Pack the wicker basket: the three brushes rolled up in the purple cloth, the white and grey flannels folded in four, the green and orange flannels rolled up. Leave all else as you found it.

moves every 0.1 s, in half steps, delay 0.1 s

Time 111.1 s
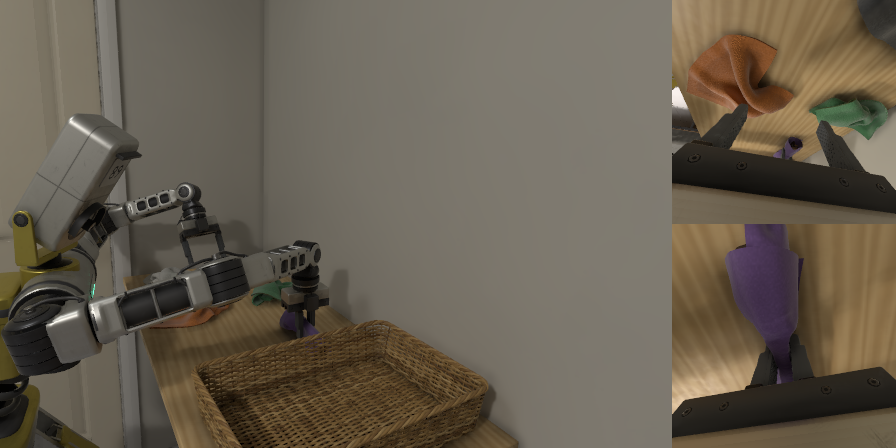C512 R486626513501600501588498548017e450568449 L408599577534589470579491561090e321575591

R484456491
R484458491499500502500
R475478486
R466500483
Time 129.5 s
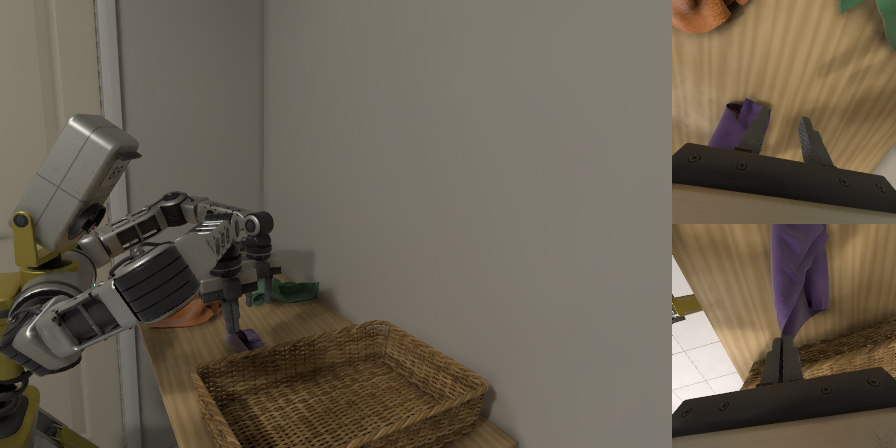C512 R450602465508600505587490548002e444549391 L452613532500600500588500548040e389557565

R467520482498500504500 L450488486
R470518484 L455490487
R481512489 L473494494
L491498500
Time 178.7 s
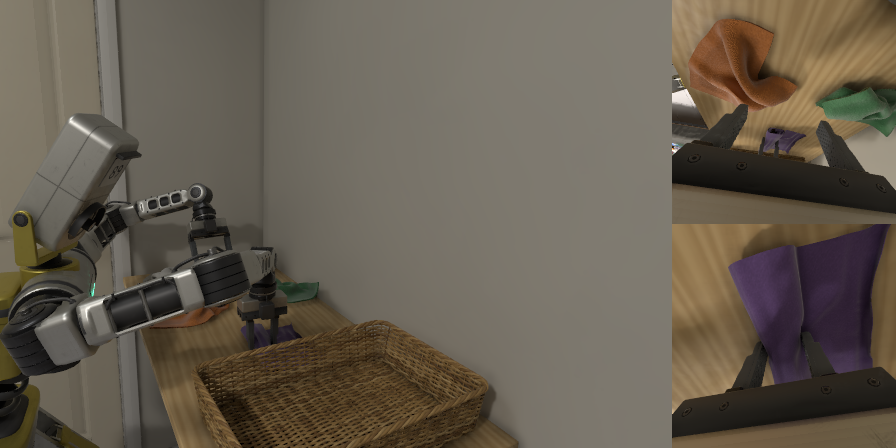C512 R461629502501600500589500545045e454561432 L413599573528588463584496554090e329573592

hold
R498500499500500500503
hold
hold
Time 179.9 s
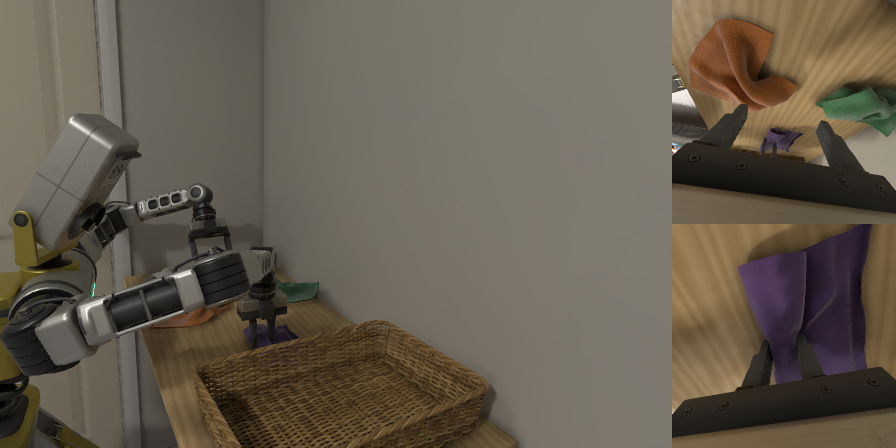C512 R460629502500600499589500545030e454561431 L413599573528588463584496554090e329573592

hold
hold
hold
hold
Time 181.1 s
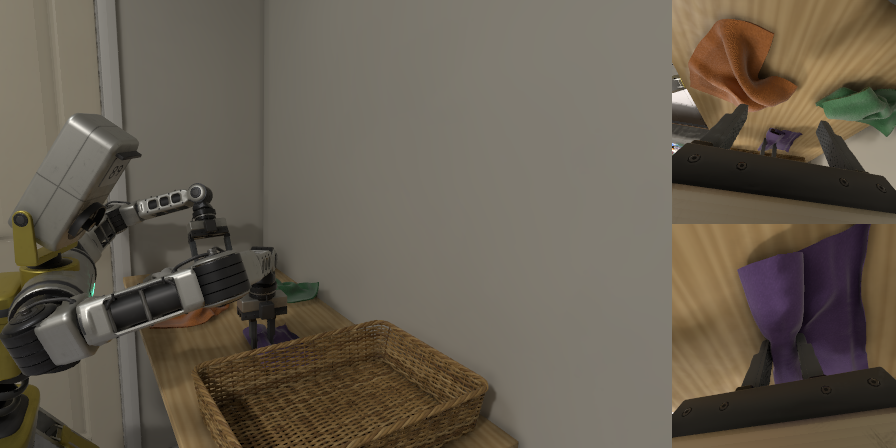C512 R460629502500600499589500545030e454561431 L413599573528588463584495554090e329573592

hold
hold
hold
hold
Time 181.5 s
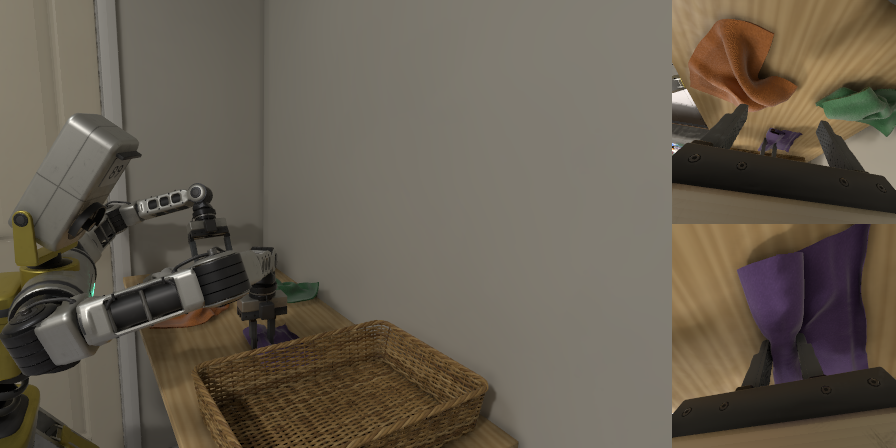C512 R460629502500600499589500545030e454561431 L413599573528588463584496554090e329573592

hold
hold
R500496500
R500492500
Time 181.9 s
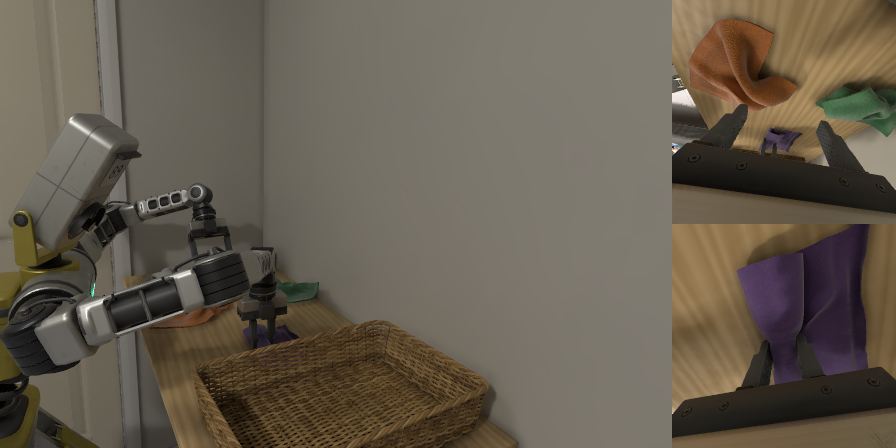C512 R460629502500600499589500545030e454561431 L413599573528588463584496554090e329573592

R500490500502500501500
R500488500503500499500
R502478501504500493500
R503468504507500488500
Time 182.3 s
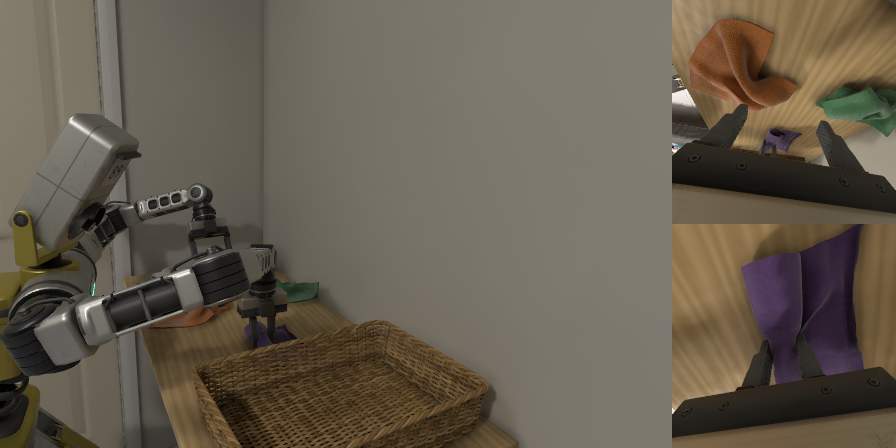C512 R460626502501600501589499545030e454560430 L413599573528588463584496554090e329573592

R504462502508500486500
R504462502509500484500
R507460504509500480500
R510456503510498478500
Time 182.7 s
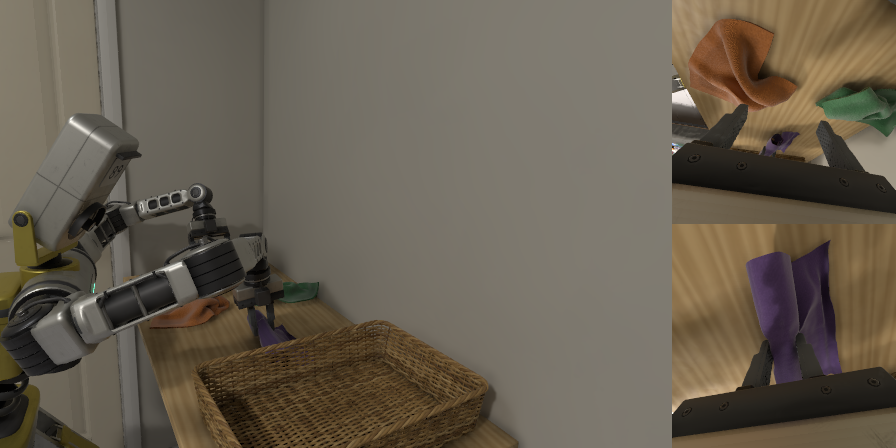C512 R461618502513599507588485544030e452555427 L413599573528588463584496554090e329573592

R511454504513498477500
R511454504514498475500
R511454504512500475500e483468481
R510456503510500478500e484470484
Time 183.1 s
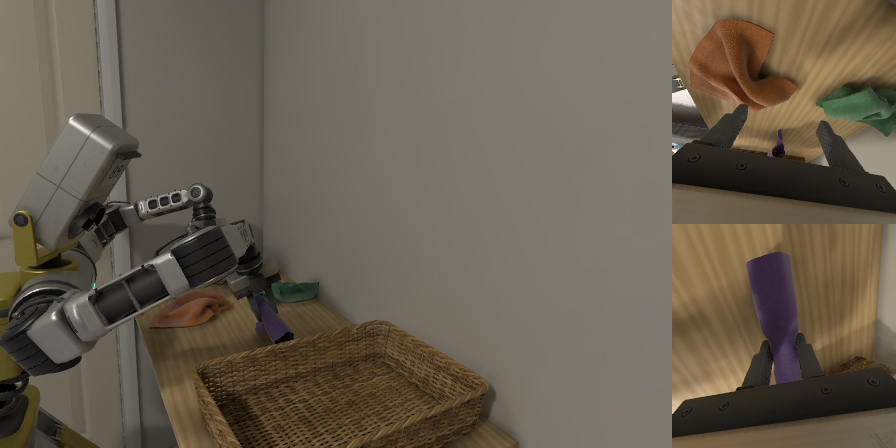C512 R464608503531594517583465543030e450549423 L413599573528588463584496554090e329573592

R506474501507500488500e490482490
Re497494496
R502500501
hold
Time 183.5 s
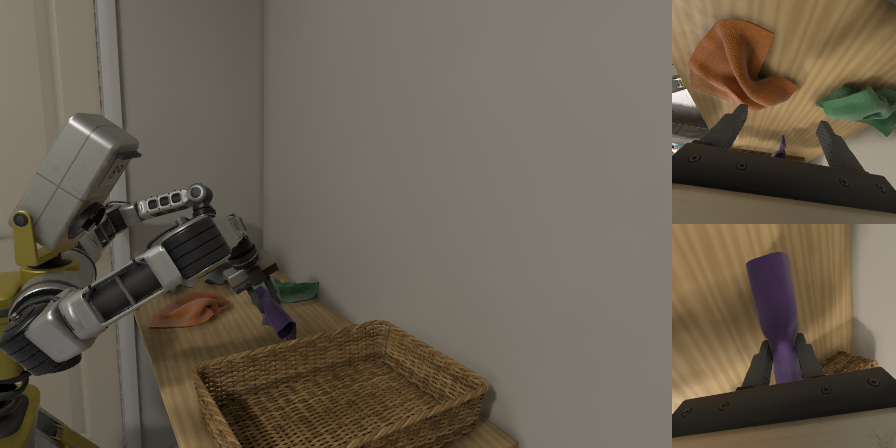C512 R465604504539590521580456541030e447545421 L413599573528588463584496554090e329573592

hold
hold
hold
hold
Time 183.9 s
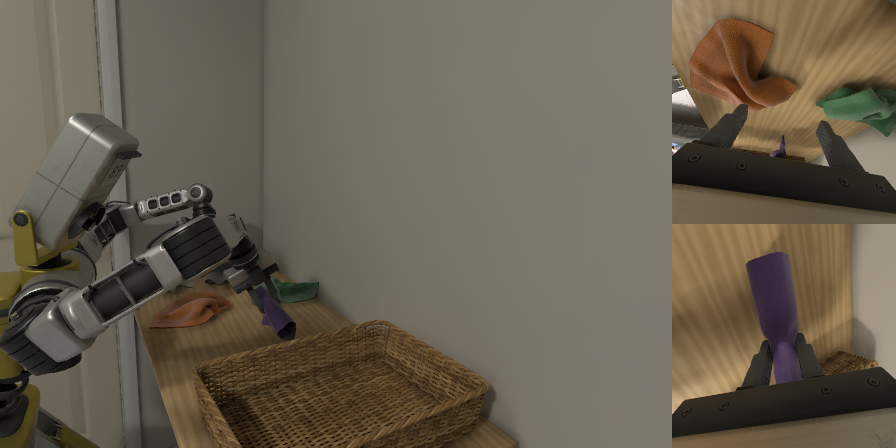C512 R465604504538590521580456541030e448545421 L413599573528588463584496554090e329573592

hold
hold
hold
hold
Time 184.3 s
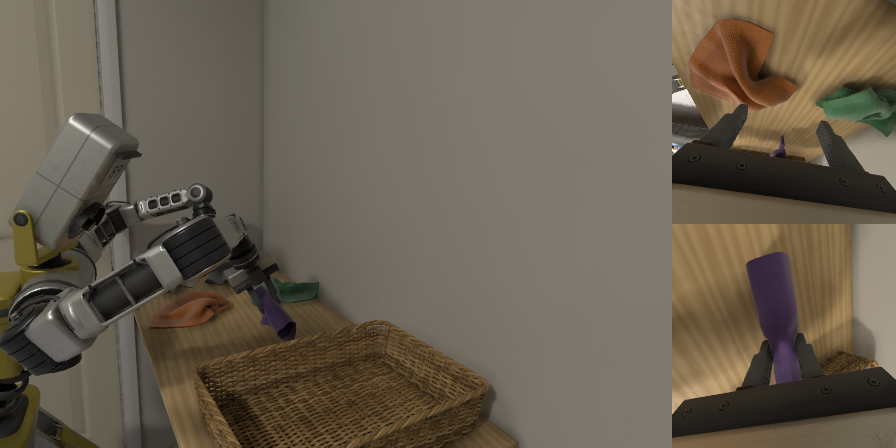C512 R465604504538590521580456541030e448545421 L413599573528588463584496554090e329573592

hold
hold
hold
hold
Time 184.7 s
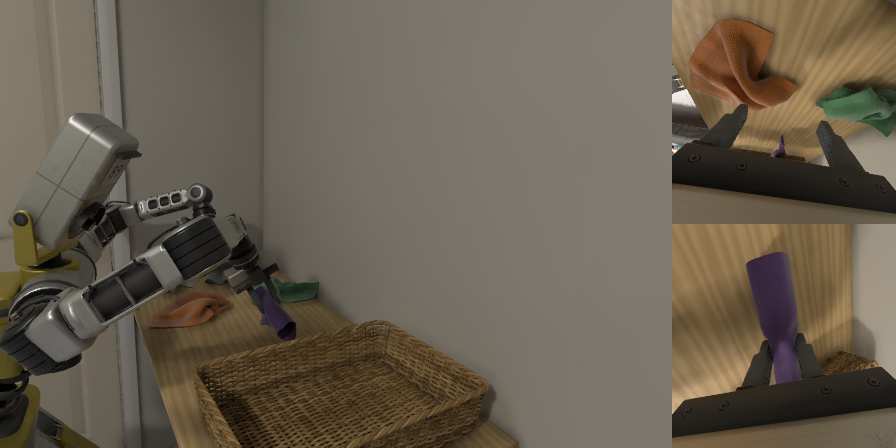C512 R465604504538590521580456541030e448545421 L413599573528588463584496554090e329573592

hold
hold
hold
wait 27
R511476488504498493500
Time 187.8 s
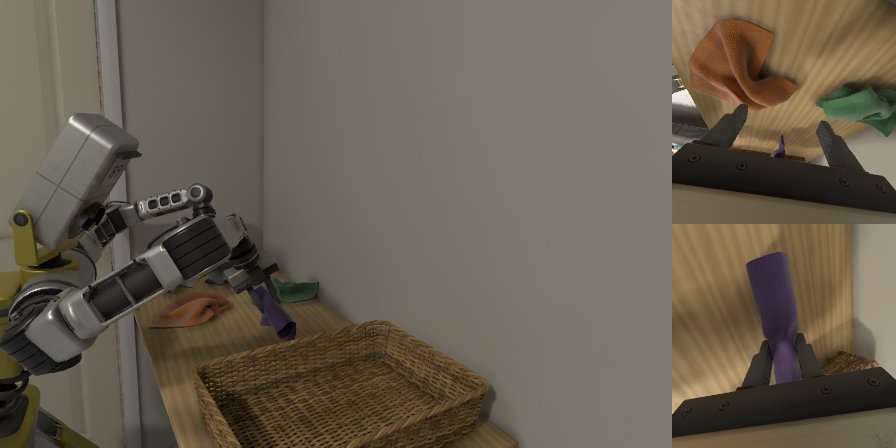C512 R465604504538590520580457541030e448545421 L413599573528588463584496554090e329573592

R521452478505496487500
R524440472508494486500
R526442473508494486500
R528444474505496487500
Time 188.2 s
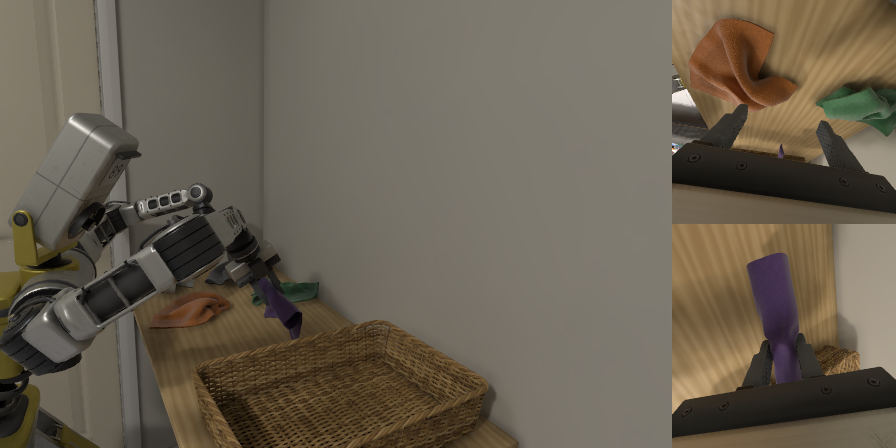C512 R469595500544586525575449542030e446543414 L413599573528588463584495554090e329573592

R527446472505496487500
R531458460507498488500
R533474448506500489500 L500500500
R536484442504500493500
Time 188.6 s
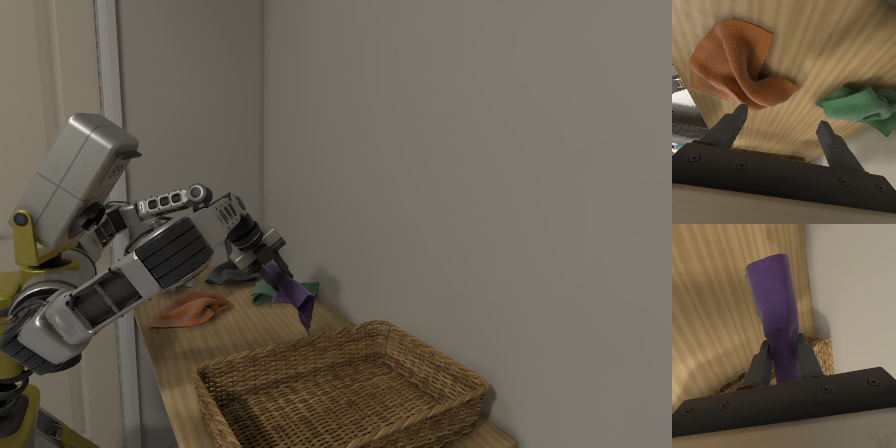C512 R475584493552580530569440541030e444543404 L413599574528588463584496554090e329573592

R536484442504500493500e488516439
R535484441504500493500e485518439
R535482441505500491500e486522442
R537482441505500491500e486526447
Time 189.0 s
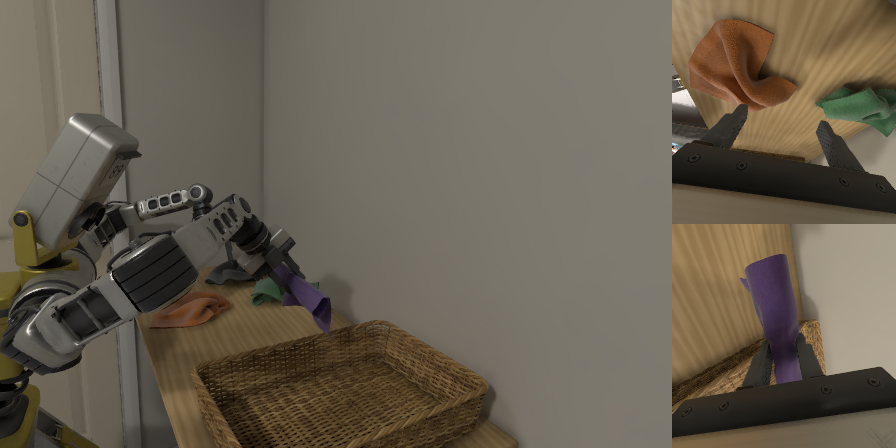C512 R483581480556576533565435539030e442547391 L413599574528588463584496554090e329573592

R536484440505500491500e485528448
R534490439504500493500e485532448
R533498436504502493500e482534449
R534502434503502495500
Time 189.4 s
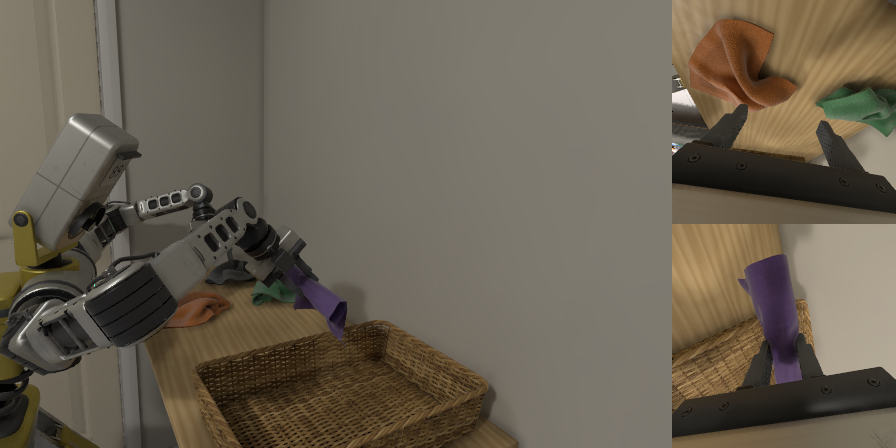C512 R491577467560571536561430537030e439553379 L413599574529588463584495554090e329573592

R534502434503500495500
R534502434504500493500
R532504433504500493500
R532502433503500495500
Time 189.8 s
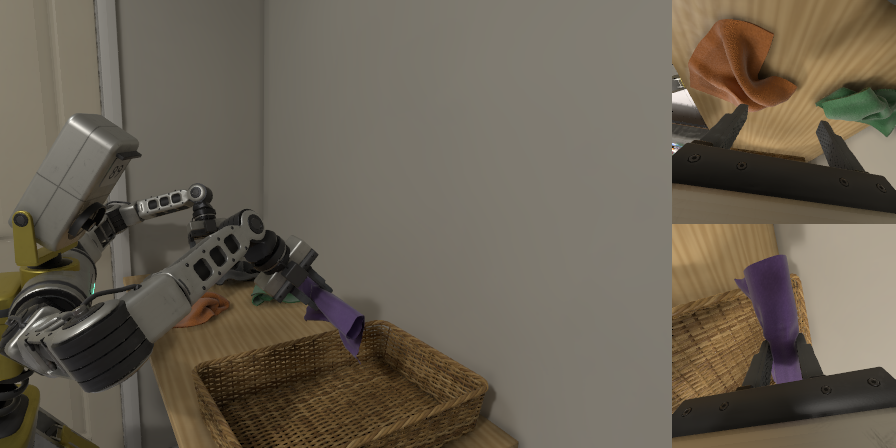C512 R498578453564567538558426534030e435562369 L413599574528588463584496554090e329573592

R530506437503500495500
R522528453504500493500
R512550466504502493500
R508562473504502493500
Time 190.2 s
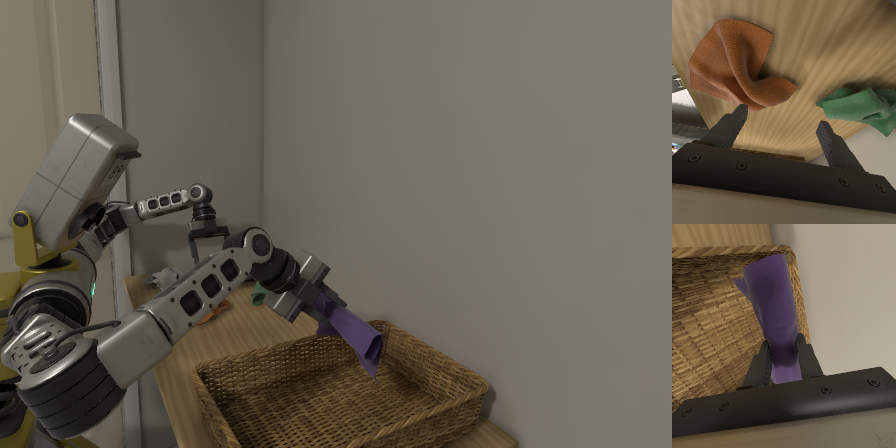C512 R504581440566563540554423533030e430571361 L413599574528588463584495554090e329573592

R506562476503500495500
R507558488503498495500
R509552500504500493500
R511552506504500493500
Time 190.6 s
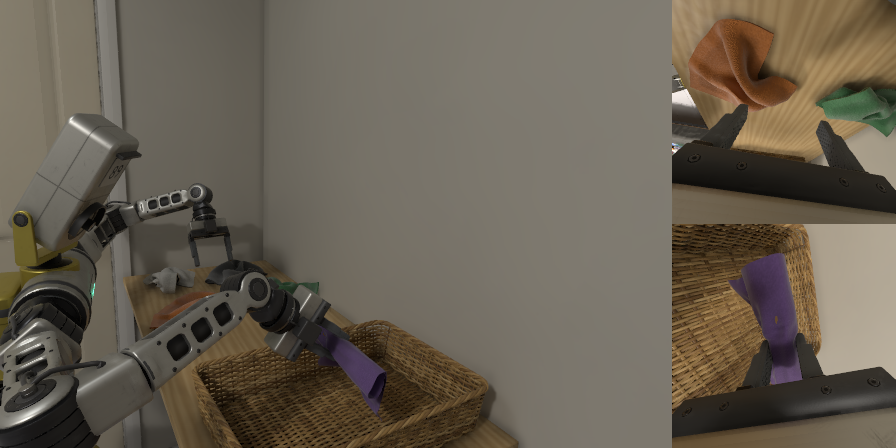C512 R506594435569559541551420531030e426579357 L413599573528588463584496554090e329573592

R511548506503500495500
R505528503502500496500
hold
hold
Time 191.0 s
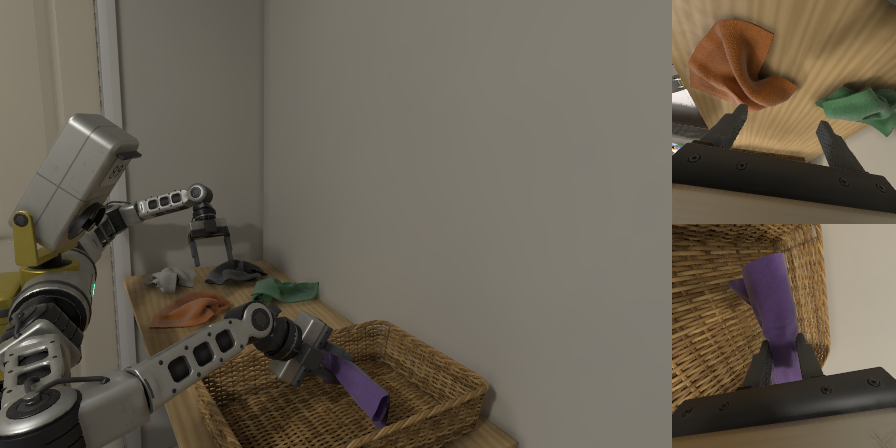C512 R508604436571556542548417529030e425581356 L413599574528588463584496554090e329573592

hold
hold
R500500500
hold
